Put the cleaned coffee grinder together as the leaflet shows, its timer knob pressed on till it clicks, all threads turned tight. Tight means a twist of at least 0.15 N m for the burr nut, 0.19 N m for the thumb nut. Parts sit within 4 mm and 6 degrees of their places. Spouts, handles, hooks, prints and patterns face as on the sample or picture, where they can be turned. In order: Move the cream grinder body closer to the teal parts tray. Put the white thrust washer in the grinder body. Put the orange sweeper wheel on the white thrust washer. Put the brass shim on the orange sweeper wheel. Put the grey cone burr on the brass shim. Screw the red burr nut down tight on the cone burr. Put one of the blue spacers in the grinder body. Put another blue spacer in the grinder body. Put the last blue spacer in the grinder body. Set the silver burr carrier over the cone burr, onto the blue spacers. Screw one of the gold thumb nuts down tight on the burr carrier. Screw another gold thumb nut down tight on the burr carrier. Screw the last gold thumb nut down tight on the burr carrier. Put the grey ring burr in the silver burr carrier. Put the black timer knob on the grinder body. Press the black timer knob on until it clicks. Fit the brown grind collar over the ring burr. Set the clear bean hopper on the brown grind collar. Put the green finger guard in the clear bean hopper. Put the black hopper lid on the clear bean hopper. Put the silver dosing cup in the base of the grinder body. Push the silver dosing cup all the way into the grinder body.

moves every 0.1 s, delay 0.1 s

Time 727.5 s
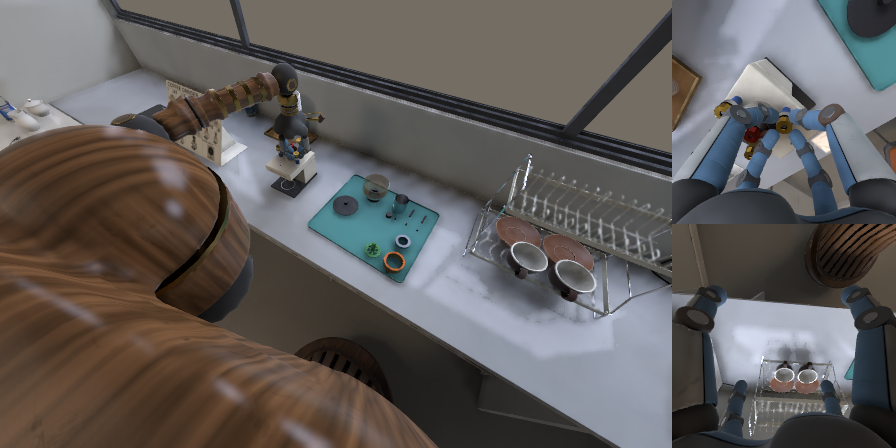C555 R644586229500600500470500595195t500390679i609500679m500609679r391500679e638543129 L459644439496600507591507459024t500521679i521500679m500478679r477500679e388576360

L500500499501474498500t500499500i494500499m500505500r505500500
Lt500496497i493499496m500506497r505500497
L499500499500499500500t500489494i484499491m499515491r514500492
Lt500483491i476499485m499523485r523501486
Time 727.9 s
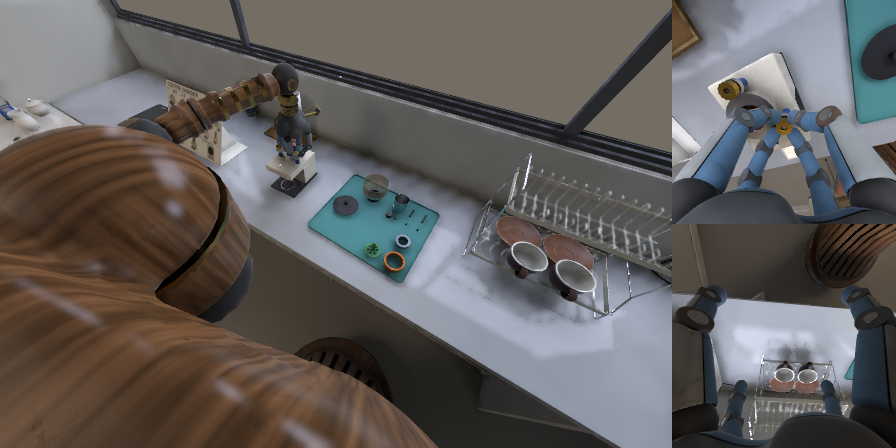C555 R644585229500600500470500595195t500390679i609500679m500609679r391500679e638543129 L459644439496600507598505481020t500520679i519501679m500480679r479500679e388578360

Lt500482490i474499484m499524485r524501485
Lt500483490i475499484
L499499498500513501500e500495501
L499499498499532502500
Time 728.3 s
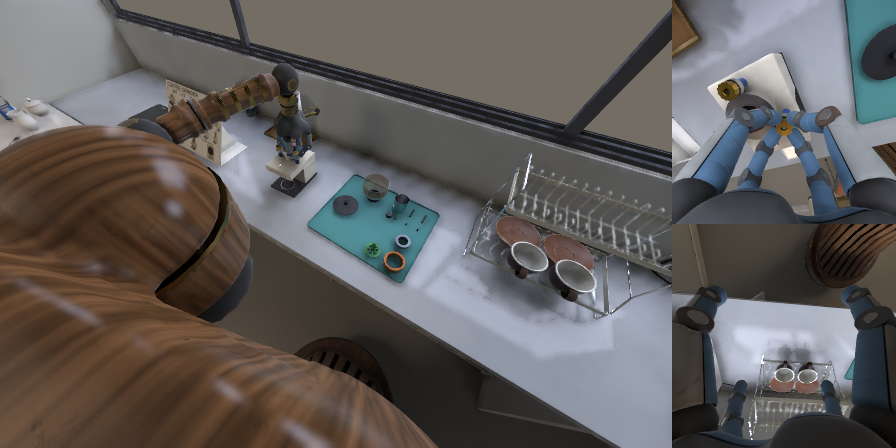C555 R644585229500600500470500595195t500390679i609500679m500609679r391500679e638543129 L459644439496600507596506474018t500519678i518500679m499481678r480501678e388577360

L499498498498544503500r523499486e500489502
L499498498498547504500
L499498498499547504500t500484491i476502485m503524485r523497486e501491502
L499498498498547504500
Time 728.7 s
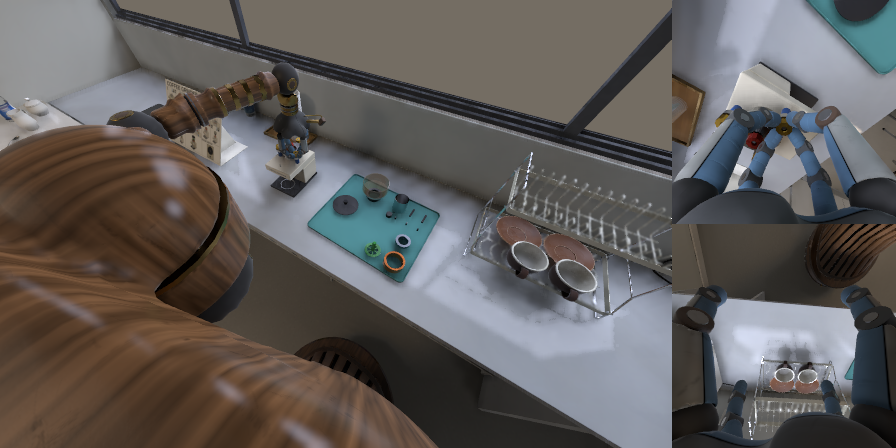C555 R644585229500600500470500595195t500390679i609500679m500609679r391500679e637543129 L459644439496600508557508418018t500518678i518498678m497481678r480502678e387573360

L499499498498547504500e501490502
L499499498498547503500i476504485m504524485
L498498499498548503500e501491502
L498498499498547504500
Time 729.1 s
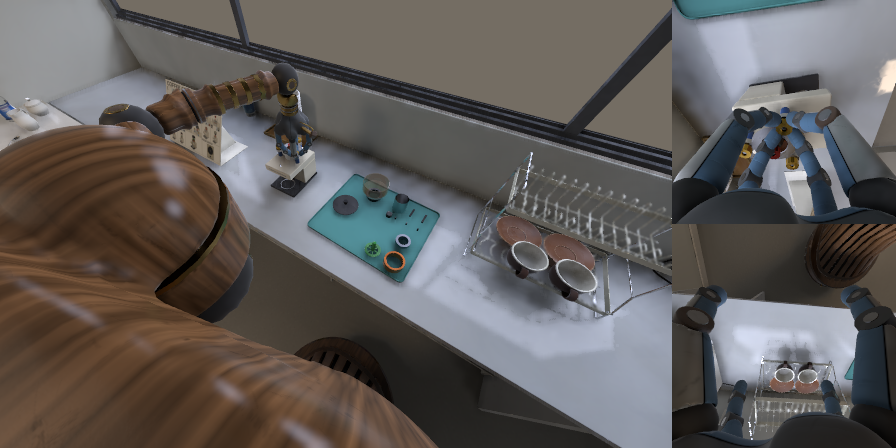C555 R644585229500600500470500595195t500390679i609500679m500609679r391500679e638543129 L459643439497600508487507401018t500518678i518499678m498481678r480501678e387568360

L499498499498547504500
L499498499498547504500m504524485r524496485e503492503
L499498499499547504500
L499498499499547504500e502492502
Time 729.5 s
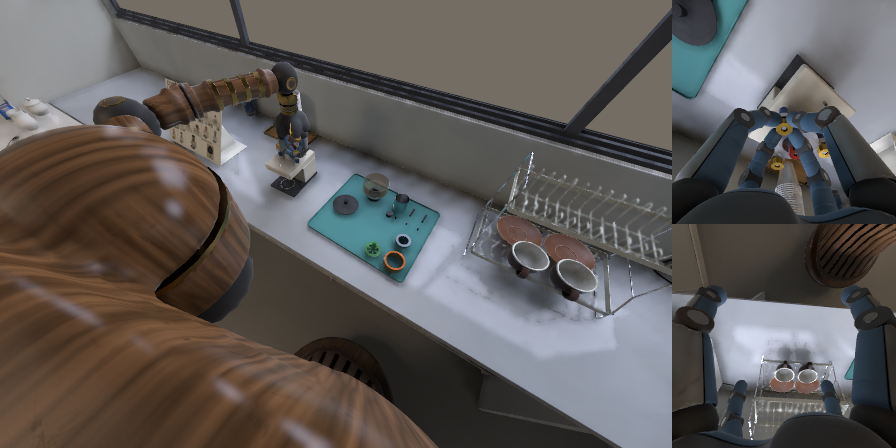C555 R644584229500600500470500595195t500390679i609500679m500609679r391500679e638542129 L459643439497600507425502434018t500519678i518499678m499481678r480500678e387566361

L499498499499546504500
L499499500498546504500i477504486
L499499500498547504500e503494502
L499498500498547504500
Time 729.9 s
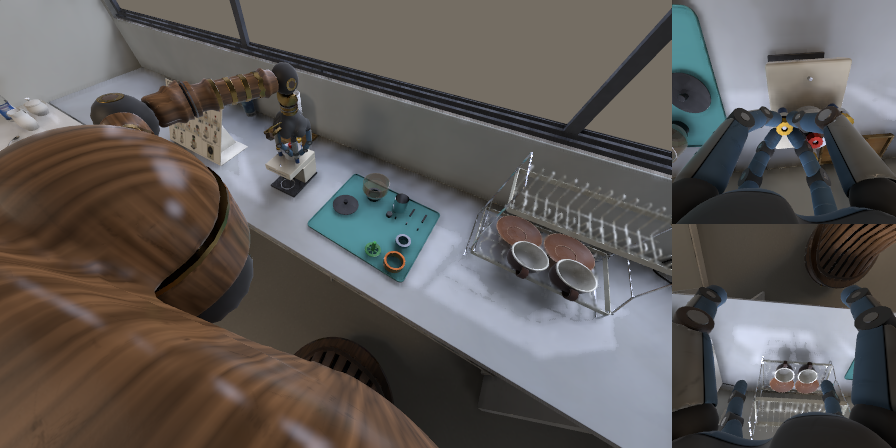C555 R644586229500600500470500595195t500390679i609500679m500609679r391500679e638543129 L459645439496600507400496500018t500519679i518500678m499481678r480500678e387565361

L499498499499547504500
L499498499499543503500e500495501
L499498500499537503500
L499498500499533503500i477506486m507523486r524494485
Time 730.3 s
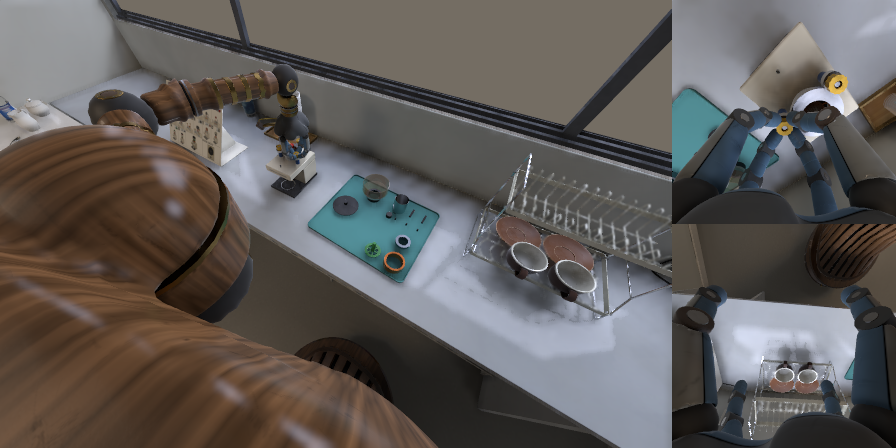C555 R644585229500600500470500595195t500390679i609500679m500609679r391500679e638543129 L459643439496600507421493561018t500519679i517498678m497481677r480502678e387562361

L499498500499532502500e502495502
L500498499499532502500t499484490i477508486m509523486r524492485
L500498499500533502500
L500498499500533502500t499483490i478510486r524491485
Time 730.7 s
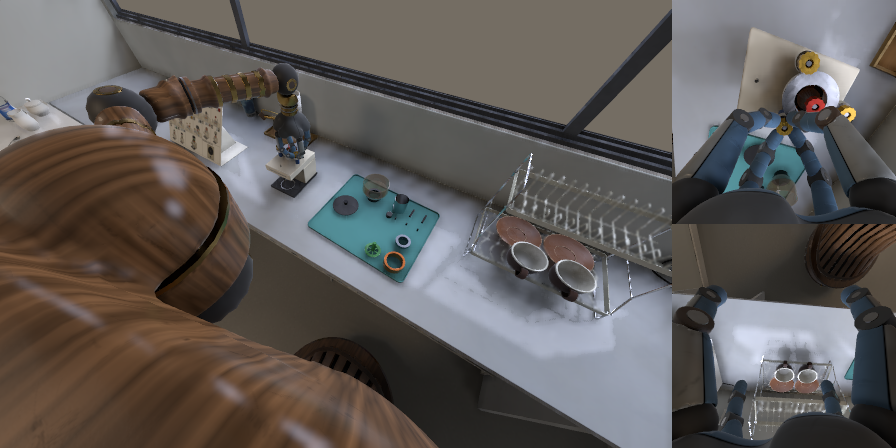C555 R644585229500600500470500595195t500390679i609500679m500609679r391500679e638543129 L459644439496600507459492591018t500519678i517497678m496481677r480503678e387562361

L500498499499533503500e503496502
L500498499499533503500t499483490i478513486m513523486r524489485
L499498499499533502500t499483490i477516485m515522486r522486486e501497501
L499498499500524502500t499484491i476519485r520484487
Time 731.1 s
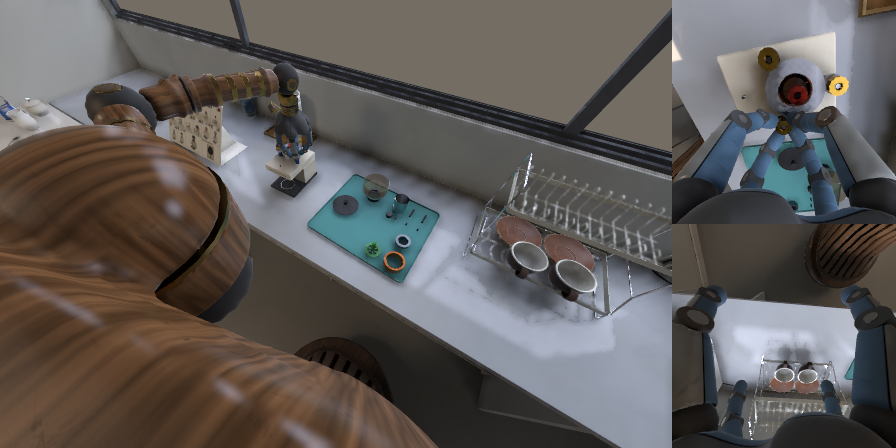C555 R644586229500600500470500595195t500390679i609500679m500609679r391500679e637543129 L459644439496600507507493600017t500519678i519495678m494482677r482502677e388561361

Lt499483490m517521487r520489487
hold
hold
L499499499500510500500
